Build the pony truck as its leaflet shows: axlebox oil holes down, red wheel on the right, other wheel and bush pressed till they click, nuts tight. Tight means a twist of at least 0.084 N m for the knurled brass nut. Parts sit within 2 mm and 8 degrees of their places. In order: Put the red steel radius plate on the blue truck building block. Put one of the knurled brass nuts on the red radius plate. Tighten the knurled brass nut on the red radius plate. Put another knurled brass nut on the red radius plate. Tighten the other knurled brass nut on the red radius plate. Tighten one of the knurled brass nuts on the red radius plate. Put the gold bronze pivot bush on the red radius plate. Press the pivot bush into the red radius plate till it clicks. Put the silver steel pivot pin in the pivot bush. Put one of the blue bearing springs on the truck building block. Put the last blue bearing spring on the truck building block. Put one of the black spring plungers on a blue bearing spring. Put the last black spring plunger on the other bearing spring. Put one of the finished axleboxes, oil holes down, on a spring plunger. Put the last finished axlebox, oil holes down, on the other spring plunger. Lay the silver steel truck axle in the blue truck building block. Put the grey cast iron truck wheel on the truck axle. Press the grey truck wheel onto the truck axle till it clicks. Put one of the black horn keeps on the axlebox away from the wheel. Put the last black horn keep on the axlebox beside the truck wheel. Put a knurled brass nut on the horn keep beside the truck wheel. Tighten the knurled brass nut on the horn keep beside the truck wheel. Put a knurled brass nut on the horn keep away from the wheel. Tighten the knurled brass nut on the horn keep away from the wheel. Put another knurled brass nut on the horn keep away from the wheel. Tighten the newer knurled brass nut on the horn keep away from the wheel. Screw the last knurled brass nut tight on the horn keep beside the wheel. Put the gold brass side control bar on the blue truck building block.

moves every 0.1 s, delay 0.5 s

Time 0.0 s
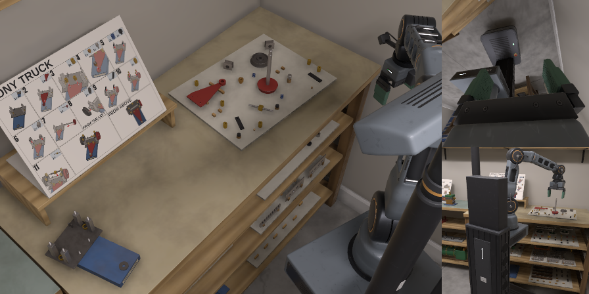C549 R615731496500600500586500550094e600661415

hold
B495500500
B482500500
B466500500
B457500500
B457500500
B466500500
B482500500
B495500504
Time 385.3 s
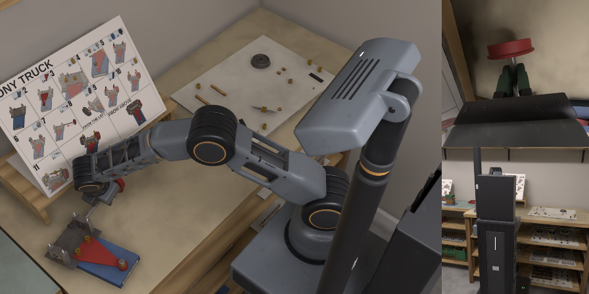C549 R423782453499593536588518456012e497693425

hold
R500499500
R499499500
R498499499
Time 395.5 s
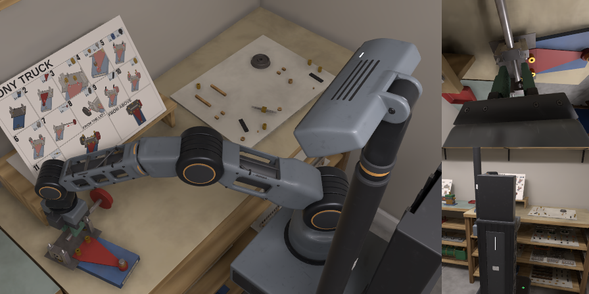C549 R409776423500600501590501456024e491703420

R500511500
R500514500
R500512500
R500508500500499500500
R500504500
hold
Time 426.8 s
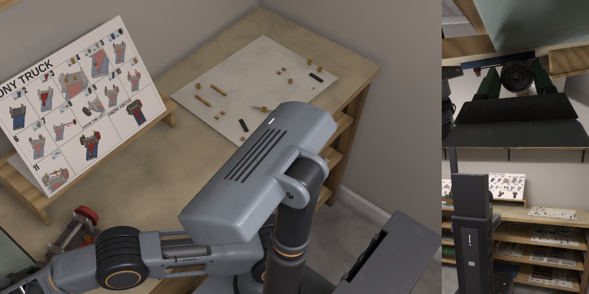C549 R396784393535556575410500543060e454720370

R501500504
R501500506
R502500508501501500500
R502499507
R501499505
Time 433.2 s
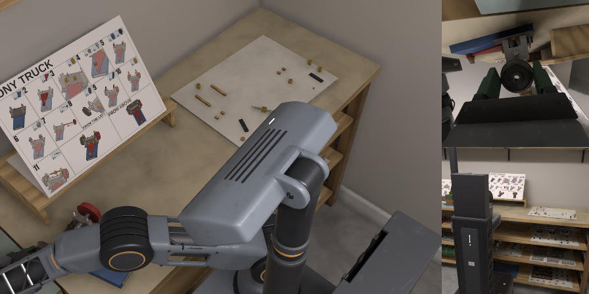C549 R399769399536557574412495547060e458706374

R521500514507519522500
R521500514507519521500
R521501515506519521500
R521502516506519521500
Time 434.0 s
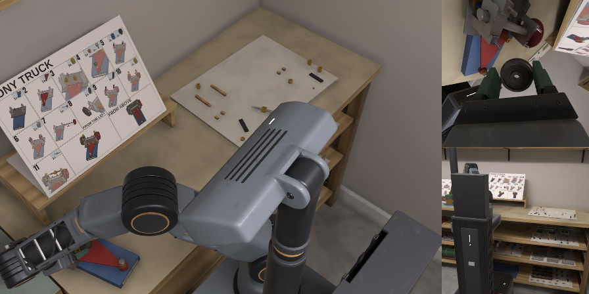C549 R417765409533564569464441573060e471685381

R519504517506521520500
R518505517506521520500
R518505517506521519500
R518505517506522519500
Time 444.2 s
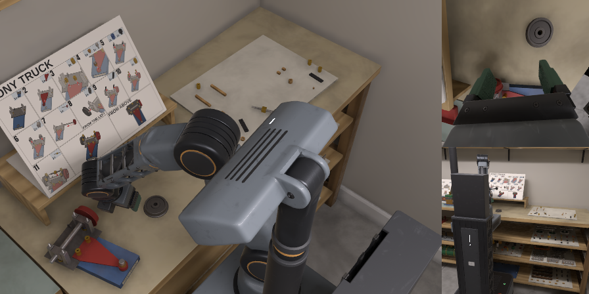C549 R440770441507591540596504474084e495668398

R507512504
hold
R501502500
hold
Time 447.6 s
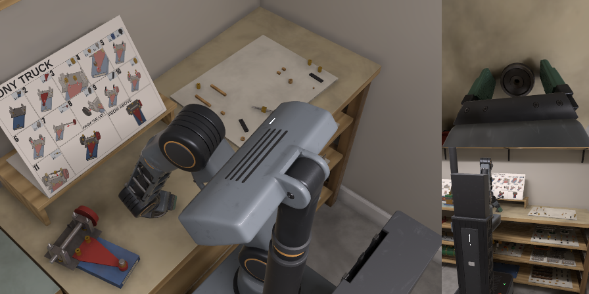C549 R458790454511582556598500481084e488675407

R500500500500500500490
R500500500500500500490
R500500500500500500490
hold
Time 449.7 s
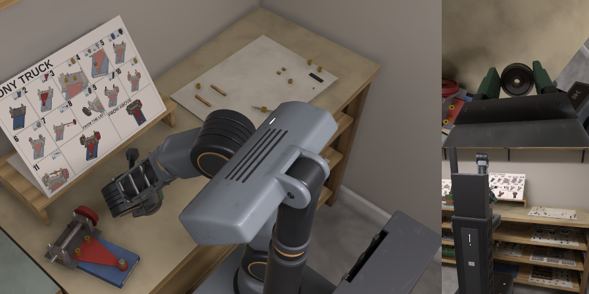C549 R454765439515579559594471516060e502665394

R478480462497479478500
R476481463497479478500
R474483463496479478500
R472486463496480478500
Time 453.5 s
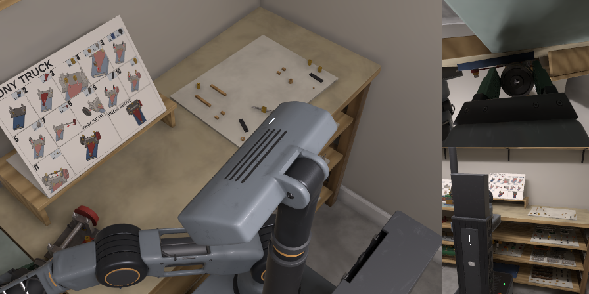C549 R396784396536557574410500544060e453720372

hold
R500498501
R501498500
R501498500
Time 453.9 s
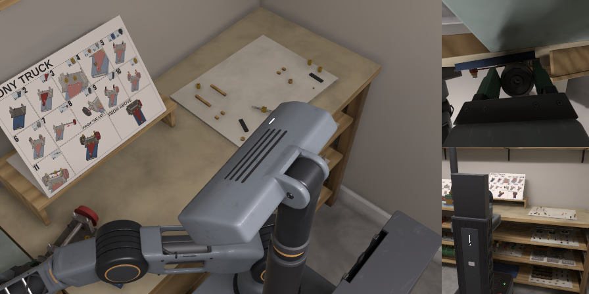C549 R397784397536557574410500544060e454718372

R502499500
R502500500
R502500500
R501501500
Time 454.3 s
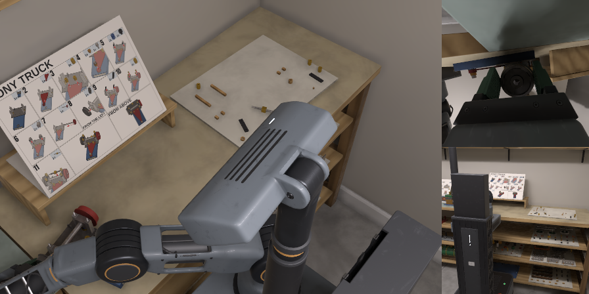C549 R397784398536557574410500544060e454717373

R500501501
hold
R499499502
hold
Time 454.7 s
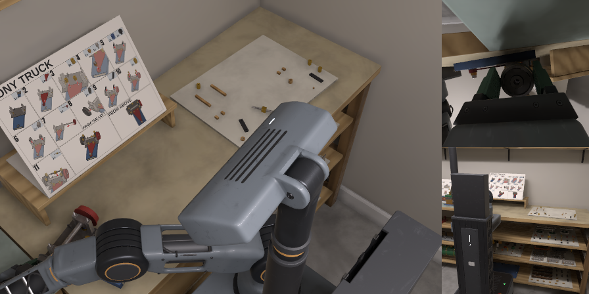C549 R397784398536557574410500544060e454717373

R500498502
hold
R501498500
hold
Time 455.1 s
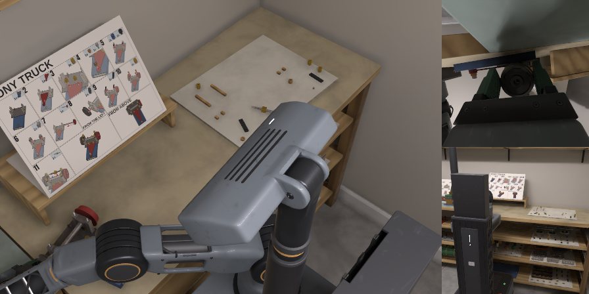C549 R397784398536557574410500544060e454717373

R501499499
hold
hold
hold
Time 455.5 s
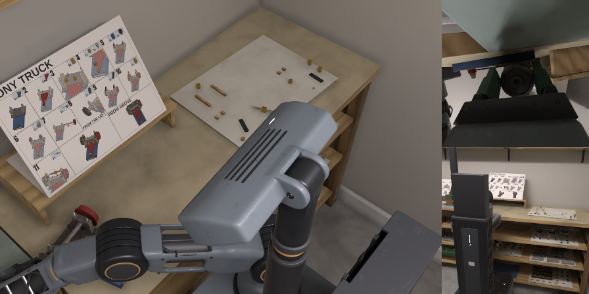C549 R397784399536557574410500544060e454717373

hold
R501499501
R502499502
R502499504
R503499506
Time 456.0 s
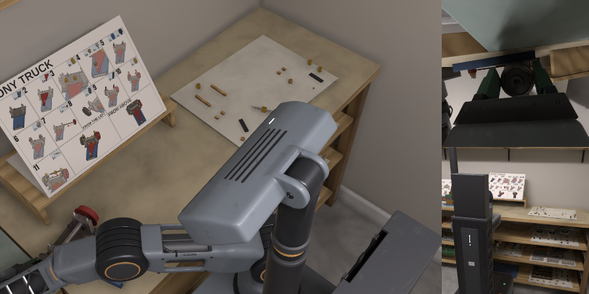C549 R397784398536557574410500544060e454717373

R502499505
R501499503
R501499501
hold
hold
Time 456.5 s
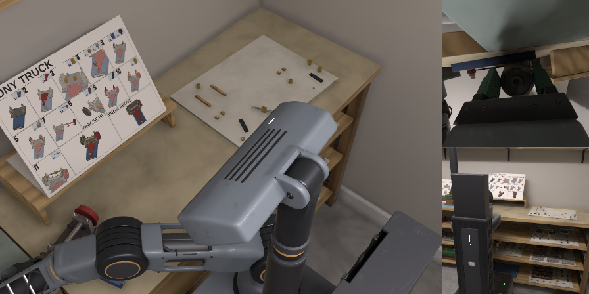C549 R398784400536557574410501544060e454716373

R500499500
hold
hold
R500499500500500500518
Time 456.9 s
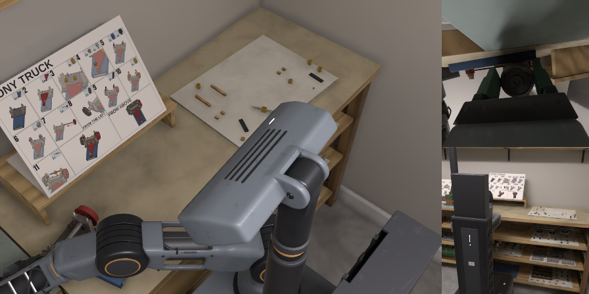C549 R398784401536557574410500544060e454715374

hold
hold
hold
hold
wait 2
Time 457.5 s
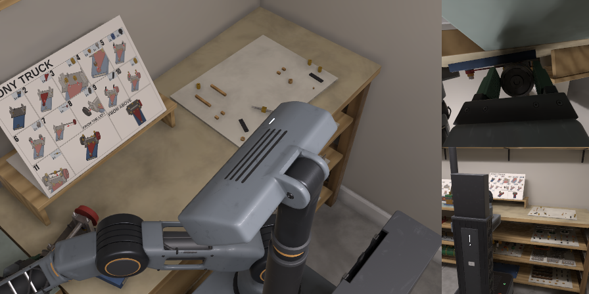C549 R398784401536557574410500544060e454715374

hold
R500496500
R500491500
R500482500500501502500
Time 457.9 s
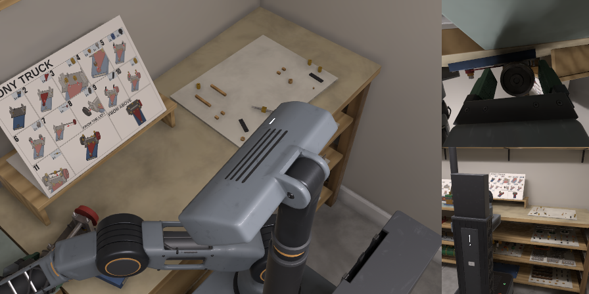C549 R398784401536557574410500544078e454715374

R501476500499502504500
R501477501498505509500
R501483502497509514482
R501490502496513518500
R501494502495515521500
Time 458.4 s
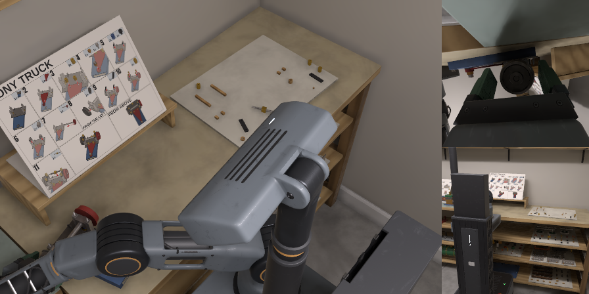C549 R398783401536557574410500544078e454714374

R501497502494517522500
R501497502493518521500
R501497503493519520500
R501497503493520519500
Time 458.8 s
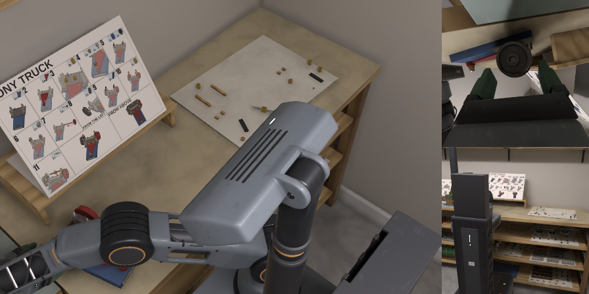C549 R399774401534563570414491550078e458706376

R501498503492521518500
R501498503491521517500
R502498503491521516500
R502497503491522515500
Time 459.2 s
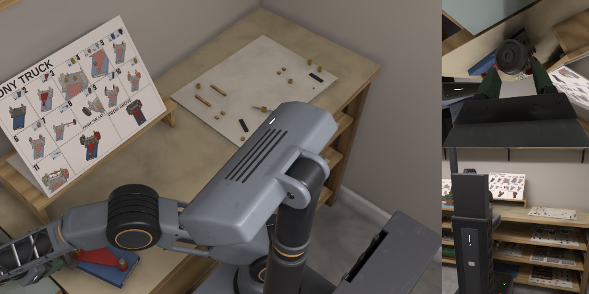C549 R399772402528578557435472570060e462697380

R501497503490523514500
R501498503489523513500
R502498503489523512500
R502498503489523510500
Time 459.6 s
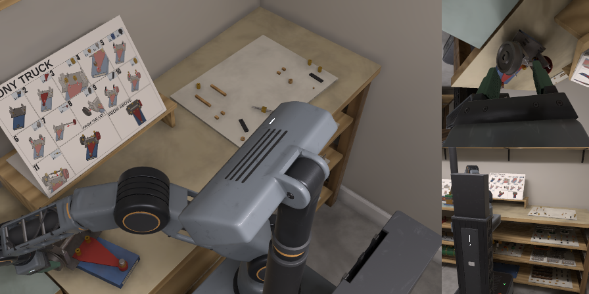C549 R399771403519589540468467589060e466690384

R502499504489522508500
R502502505490519507500
R502508504493513505500
R502513503496507502500
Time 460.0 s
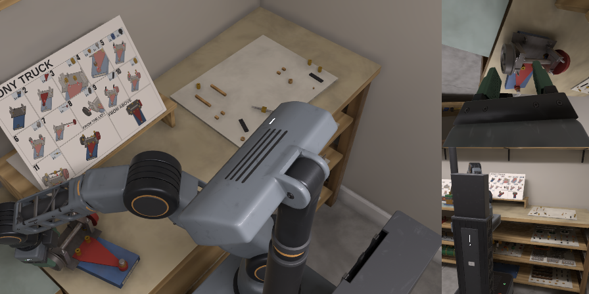C549 R400770404510597522505477597060e471684389

R501514502498503501500
R500511501499501500500
R500506500
hold
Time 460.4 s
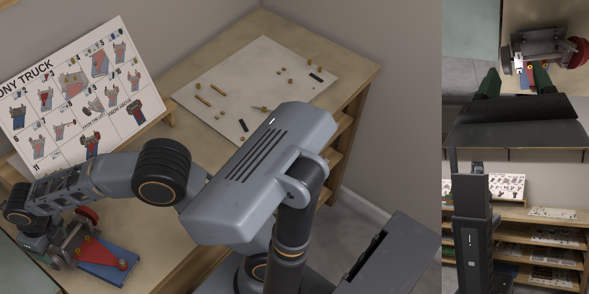C549 R401770406501600505537495593060e475681393

hold
hold
hold
R500502499
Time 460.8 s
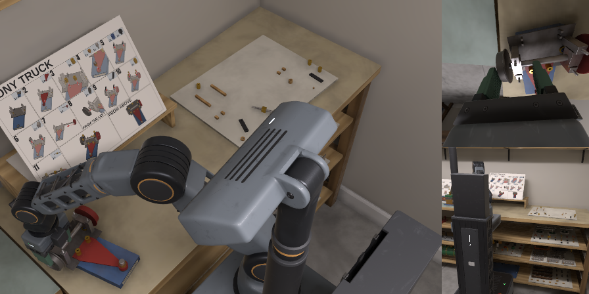C549 R401775407499600501544500590060e474682394

R500505499
R500509499
R500511500
R500511500
R501511500
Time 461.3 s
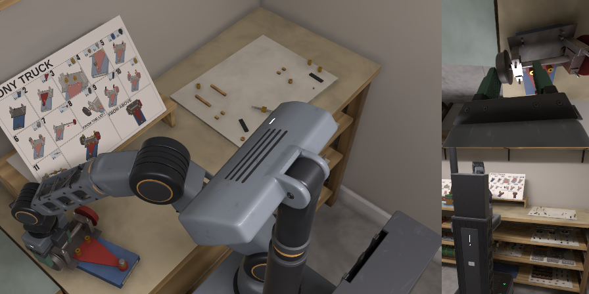C549 R401776407499600501544499590060e474683394

R501513500
R501514500499500500474
R501515500
hold
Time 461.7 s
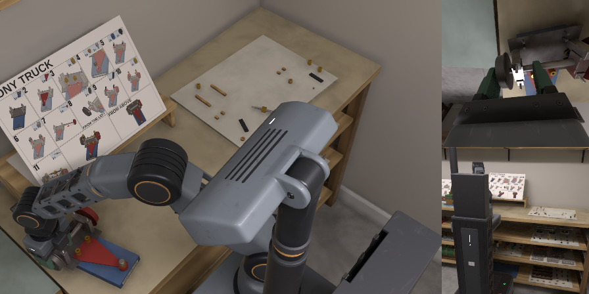C549 R401778406499600501544499590060e473684394

hold
hold
hold
hold
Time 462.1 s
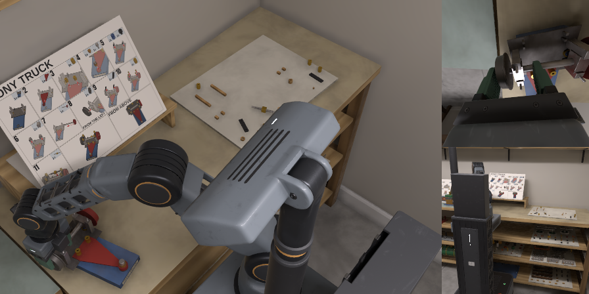C549 R401779406499600503544498590060e472684394

hold
R502511502
R502508502497500499506
R502504502
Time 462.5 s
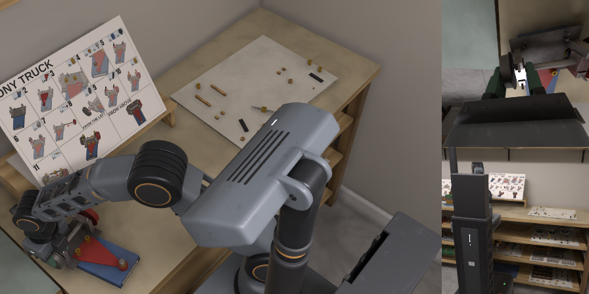C549 R401779406498600503544498590038e472684394

R502502502498500500522
R502501502
R502501502499500500500
hold
hold
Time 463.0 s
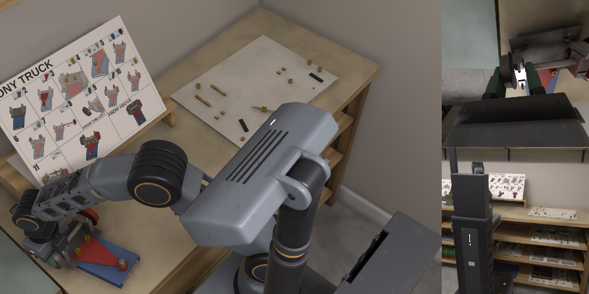C549 R401779406499600503544498590038e472684394

R500501501
hold
hold
hold
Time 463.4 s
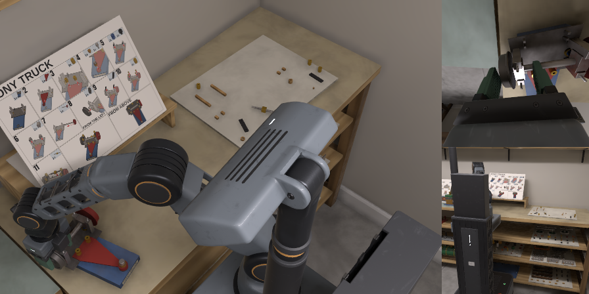C549 R401778406499600501544499590060e473684394

R500496500
R500491500
R499482500500502500500
R499477499500505500500
R499480498500511500500
R499488497500518500522
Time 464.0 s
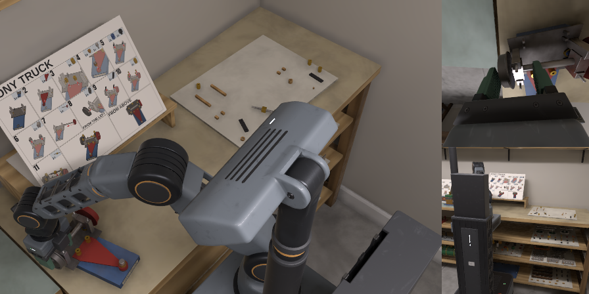C549 R401778406499600501544499590060e473684394

R498494496500523500500
R497498496500527500500
R498501496499528500500
R498502496499528500500
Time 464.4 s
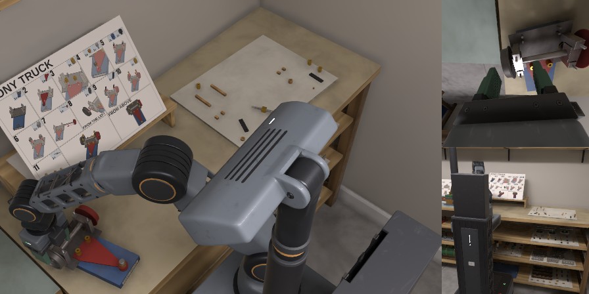C549 R401771406499600501548500587060e475681394

R498502496500528500500
R498503496500528500500
R499504497500528501500
R499504497500529501500
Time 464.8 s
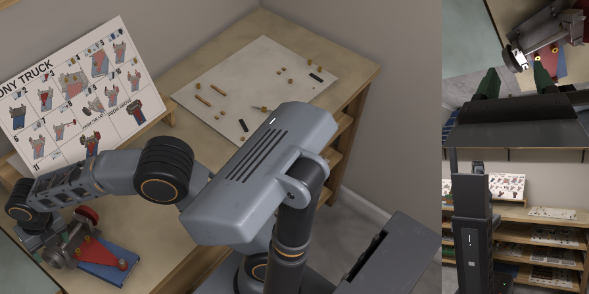C549 R400769404500600501576500565068e476681393

R499503497500529500500
R499504498500528500500
R499505499500527500500
R499505499500526500500
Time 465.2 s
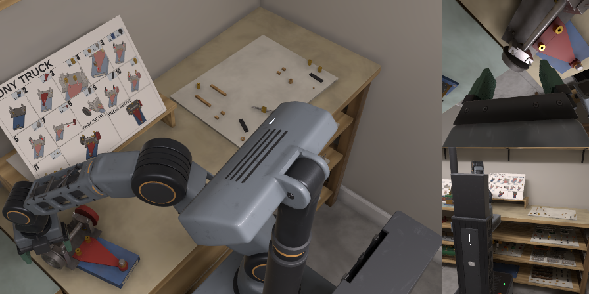C549 R399770403500600501596500530082e475681392

R499507499500523500500
R500509499500518501500
R501510500500511500500
R500510500500505500500
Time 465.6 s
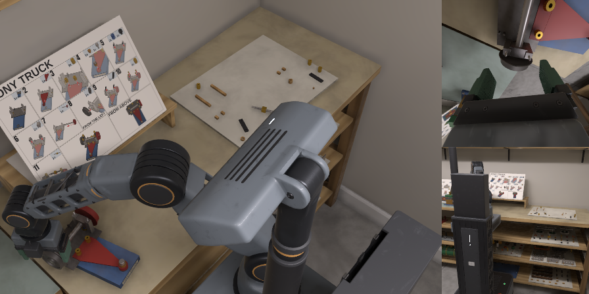C549 R399771402499600501599501488082e474682392

R500512500
R500513500
R500512500
R500510500
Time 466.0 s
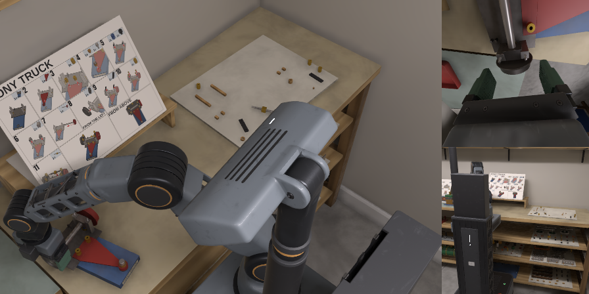C549 R399774401499600501591501459082e473683392

hold
hold
hold
R500500501
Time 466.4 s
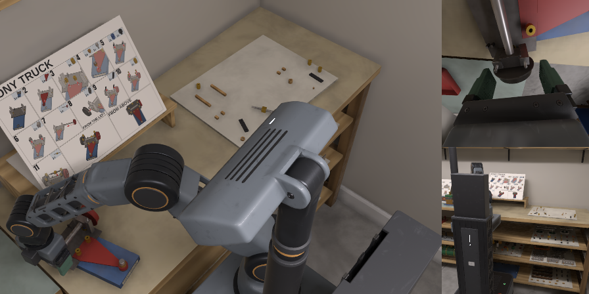C549 R399780401499600501590501457082e471685392

hold
hold
R500500501
hold
hold
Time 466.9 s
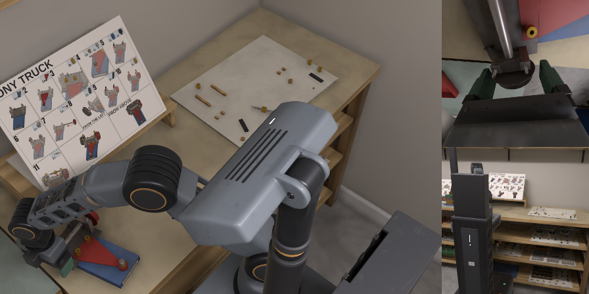C549 R399781401499600501590501457082e470686392

hold
R500500500500500500495
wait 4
R500500500500500500495
hold
R500500500500500500495
hold
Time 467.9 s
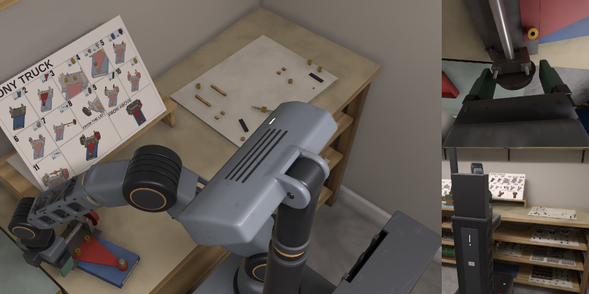C549 R399782402499600501590501457078e470686392

R500500500500500500495
hold
hold
hold
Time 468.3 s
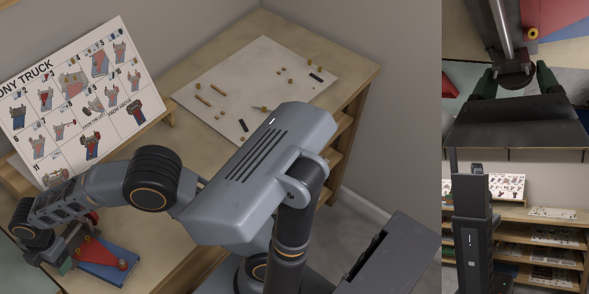C549 R399782402499600501590501457069e470686392

R500500499
hold
R499500498
R499500497
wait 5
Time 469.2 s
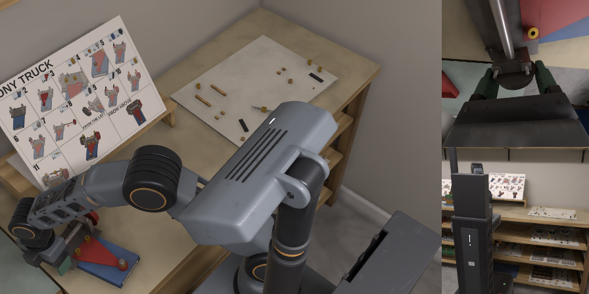C549 R399782402499600501590501457068e470686392

hold
R500500500
R501500501
hold
R501500501
R501500501500501500514
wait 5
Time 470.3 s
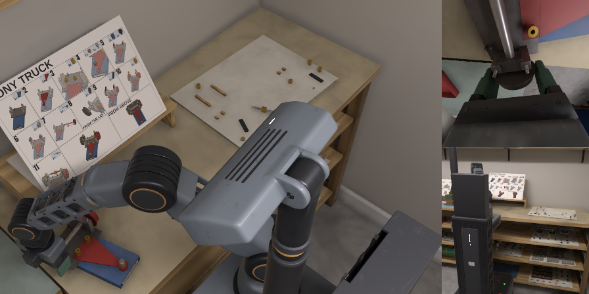C549 R399782401499600501590501457068e470686392

hold
hold
hold
hold
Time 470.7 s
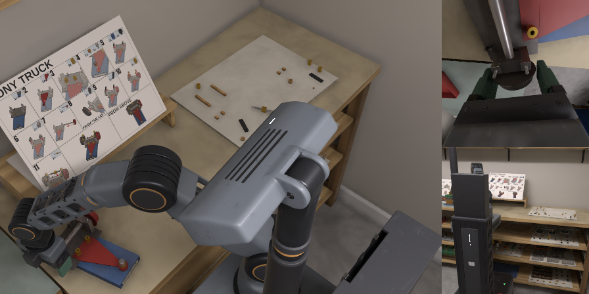C549 R399782401499600501590501456078e470686392

hold
R500500499
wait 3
R500494500
R500488501500499500500
R503479502500498500500
